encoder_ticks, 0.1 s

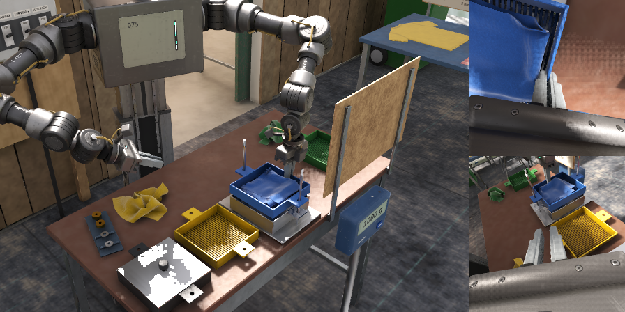R joints 80 52 -102 110 -20 20 63, 492 -126 250, 4 88 -47, 100 -4 0, 12. L joints 91 34 -122 90 -59 3 -15, 533 302 101, -3 -2 -100, -33 94 -1, 4. Torso joints 832. Base. Camera 1642 -446 1049, -75 37 -55, 44 90 1
2962,2644,885,3296,1824,2280,2761,12,3086,2436,660,3069,1381,2084,1879,4,832,0,0,2048

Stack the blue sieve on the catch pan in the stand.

2962,2644,885,3296,1824,2280,2761,12,3082,2436,661,3067,1386,2083,1876,0,832,0,0,2048
